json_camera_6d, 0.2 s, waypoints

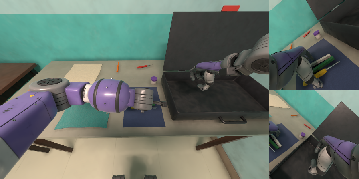R 276 -25 407, 5 65 75, -17 -74 65, 15, tips 17 26 106, 17 68 108, 6 44 74, -10 40 66. L 44 83 524, 0 66 75, 0 75 -66, 54, tips 15 0 125, 15 -94 126, 7 -43 74, -10 -40 66. Base. Head 0 49. Camera 472, 0 -66 -75
{"right": {"position": [0.276, -0.025, 0.407], "rotation": [-0.983, 0.164, -0.075, -0.174, -0.738, 0.652], "gripper": 0.015, "thumb": [0.017, 0.026, 0.106], "index": [0.017, 0.068, 0.108], "middle": [0.006, 0.044, 0.074], "ring": [-0.010, 0.040, 0.066]}, "left": {"position": [0.044, 0.083, 0.524], "rotation": [1.000, 0.000, -0.002, -0.002, 0.750, -0.661], "gripper": 0.054, "thumb": [0.015, 0.000, 0.125], "index": [0.015, -0.094, 0.126], "middle": [0.007, -0.043, 0.074], "ring": [-0.010, -0.040, 0.066]}, "base": [0.000, 0.000, 0.000], "head": [0.001, 0.852]}

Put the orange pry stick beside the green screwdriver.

{"right": {"position": [0.276, -0.025, 0.407], "rotation": [-0.984, 0.164, -0.074, -0.172, -0.739, 0.652], "gripper": 0.015, "thumb": [0.017, 0.026, 0.106], "index": [0.017, 0.068, 0.108], "middle": [0.006, 0.044, 0.073], "ring": [-0.010, 0.040, 0.066]}, "left": {"position": [0.044, 0.086, 0.528], "rotation": [1.000, 0.000, -0.003, -0.002, 0.751, -0.660], "gripper": 0.054, "thumb": [0.015, 0.000, 0.125], "index": [0.015, -0.094, 0.126], "middle": [0.007, -0.043, 0.074], "ring": [-0.010, -0.040, 0.066]}, "base": [0.000, 0.000, 0.000], "head": [0.002, 0.851]}
